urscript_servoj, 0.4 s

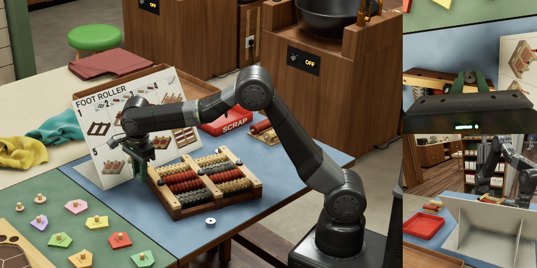R joints -30 46 55 0 79 -45, 628 257 72, 0 0 -100, 97 -25 0, 27. Torso joints 299. Base. Camera -529 1541 1168, 51 -71 -48, -81 -58 -1
servoj([-0.5277, 0.8023, 0.9601, 0.0039, 1.3785, -0.7887])
rq_move(192)
set_torso([0.299])
set_base([0.000, 0.000, 0.0000])

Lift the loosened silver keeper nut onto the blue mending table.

servoj([-0.5272, 0.8473, 0.9889, 0.0018, 1.3028, -0.1470])
rq_move(215)
set_base([0.000, 0.000, -0.0002])
